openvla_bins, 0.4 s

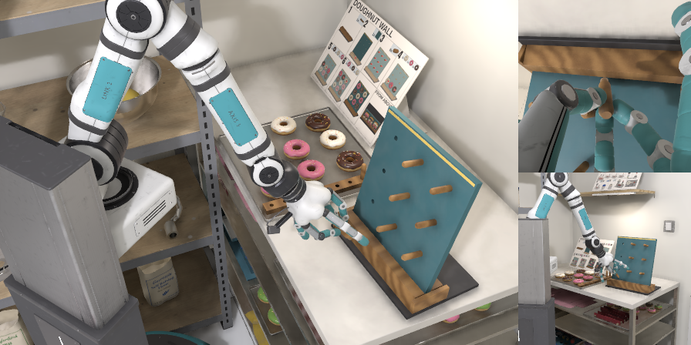R 176 121 1387, 65 54 53, 41 -84 35, 7, tips 0 -11 145, 89 -29 145, 7 10 146, -7 9 146, -89 -29 145. Base. Camera 1146, -3 -75 -66

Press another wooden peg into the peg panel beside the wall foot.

130 117 137 175 156 110 31 128 127 129 128 128 128 128 128 128 128 128 128 128 128 128 128 128 128
